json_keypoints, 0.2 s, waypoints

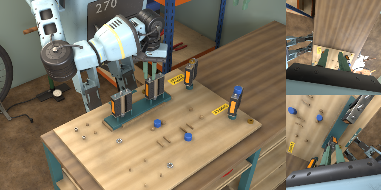R 377 -67 992, 0 0 -100, -70 -71 0, 15. L 436 298 1176, 0 0 -100, 100 1 0, 32. Base. Camera 1187 -723 1762, -61 47 -64, 61 79 0
{"right": {"points": [377.9, -66.9, 1112.1, 389.9, -54.3, 992.0, 365.1, -79.4, 992.1]}, "left": {"points": [436.3, 299.0, 1296.2, 462.0, 298.9, 1176.1, 410.2, 298.1, 1176.2]}, "base": [0.0, 0.0, 0.000]}

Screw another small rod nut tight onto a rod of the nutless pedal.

{"right": {"points": [377.8, -66.7, 1118.7, 382.5, -49.9, 998.7, 372.4, -83.7, 998.8]}, "left": {"points": [436.2, 299.0, 1295.9, 461.9, 298.9, 1175.8, 410.1, 298.1, 1175.9]}, "base": [0.0, -0.1, 0.000]}
